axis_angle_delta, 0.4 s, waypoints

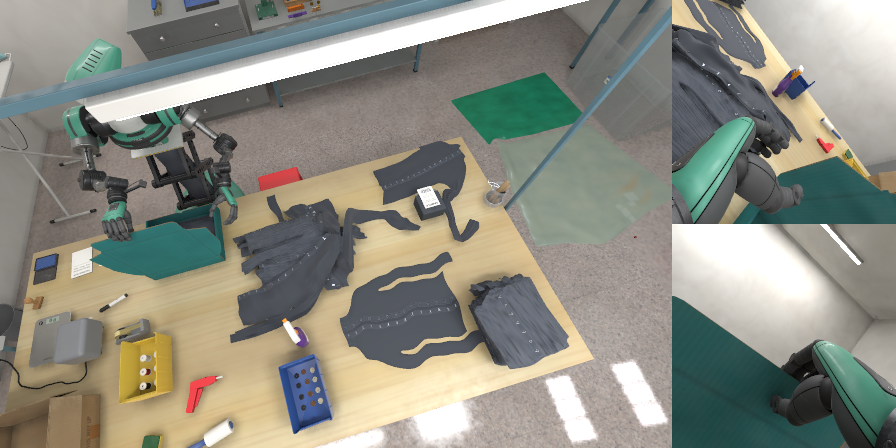R 741 51 429, 72 0 -70, 70 1 72, 12, tips 15 31 124, 21 61 125, 4 55 126, -13 58 122, -28 67 110. L 688 349 305, 65 -71 -28, -64 -71 30, 52, tips 15 -14 124, 21 -80 125, 4 -80 125, -12 -82 121, -27 -82 110. Base. Camera 1426 761 1450, -44 5 -90, 26 96 -8

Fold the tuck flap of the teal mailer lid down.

right position: 0.0 0.0 0.0; rotation: -0.19 -0.97 0.18 0.1; gripper: 0.0; thumb: 0.3 2.9 -1.2; index: -0.1 -1.5 -0.6; middle: 0.0 -0.8 -0.4; ring: 0.0 -0.7 -0.1; little: 0.0 -0.3 -0.1
left position: 0.0 0.0 0.0; gripper: 5.2; thumb: 0.0 0.0 0.0; index: 0.0 0.0 0.0; middle: 0.0 -0.1 0.0; ring: 0.0 0.0 0.0
base: 0.0 0.0 0.0
